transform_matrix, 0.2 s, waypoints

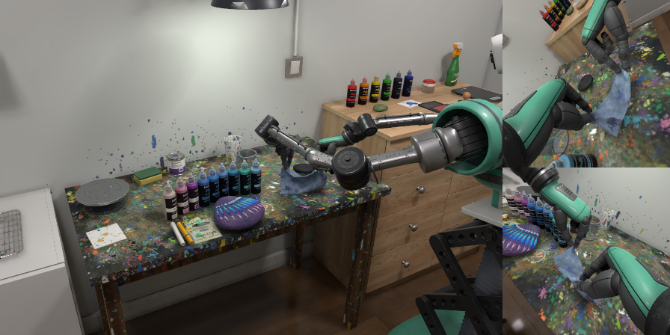R 513 331 114, -10 44 -89, 93 37 7, 0, tips 18 35 126, 18 51 126, 6 45 63, -10 42 56, -22 42 51. L 578 423 112, 6 -8 -100, -47 88 -9, 0, tips 15 -38 125, 16 -53 126, 6 -45 63, -10 -41 57, -22 -41 52. Camera -598 1181 812, 79 -41 -45, -46 -89 0
right matrix: -0.359 0.928 -0.105 0.513 0.819 0.367 0.441 0.331 0.447 0.072 -0.892 0.114; gripper: 0.000; thumb: 0.018 0.035 0.126; index: 0.018 0.051 0.126; middle: 0.006 0.045 0.063; ring: -0.010 0.042 0.056; little: -0.022 0.042 0.051
left matrix: -0.880 -0.470 0.060 0.578 -0.474 0.877 -0.075 0.423 -0.017 -0.095 -0.995 0.112; gripper: 0.000; thumb: 0.015 -0.038 0.125; index: 0.016 -0.053 0.126; middle: 0.006 -0.045 0.063; ring: -0.010 -0.041 0.057; little: -0.022 -0.041 0.052

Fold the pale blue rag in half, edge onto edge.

right matrix: -0.398 0.914 -0.078 0.539 0.823 0.393 0.409 0.314 0.405 0.099 -0.909 0.152; thumb: 0.017 0.058 0.118; index: 0.020 0.034 0.118; ring: -0.010 0.043 0.056; little: -0.021 0.042 0.051
left matrix: -0.848 -0.517 0.115 0.596 -0.528 0.843 -0.106 0.410 -0.042 -0.151 -0.988 0.150; thumb: 0.020 -0.076 0.105; index: 0.024 -0.018 0.105; ring: -0.010 -0.043 0.056; little: -0.021 -0.042 0.051
